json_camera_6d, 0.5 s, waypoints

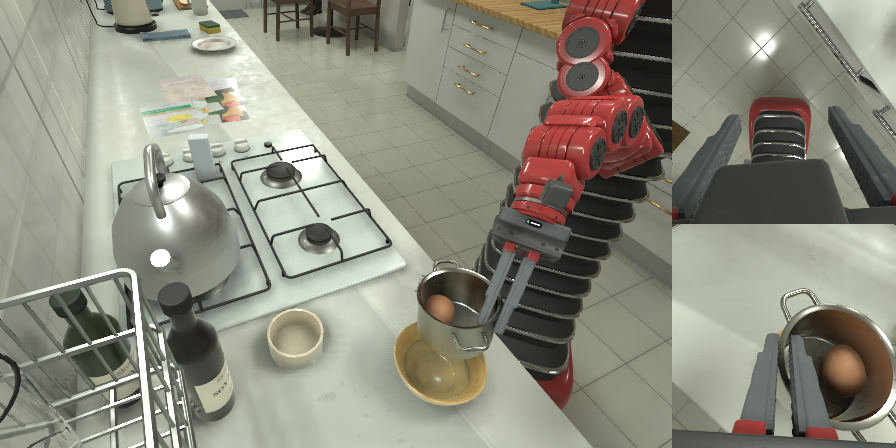R 193 120 480, -41 91 -6, -84 -36 40, 9. L 475 17 368, -4 75 66, -98 -17 14, 80. Camera 539, 4 -75 -66
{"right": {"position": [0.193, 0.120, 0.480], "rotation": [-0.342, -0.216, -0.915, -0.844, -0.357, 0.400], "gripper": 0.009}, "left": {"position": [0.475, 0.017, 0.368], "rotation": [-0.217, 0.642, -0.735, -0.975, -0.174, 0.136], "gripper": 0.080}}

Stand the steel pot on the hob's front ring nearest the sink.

{"right": {"position": [0.061, 0.013, 0.603], "rotation": [-0.374, -0.217, -0.902, -0.722, -0.542, 0.430], "gripper": 0.000}, "left": {"position": [0.474, 0.017, 0.368], "rotation": [-0.217, 0.642, -0.735, -0.975, -0.174, 0.136], "gripper": 0.080}}
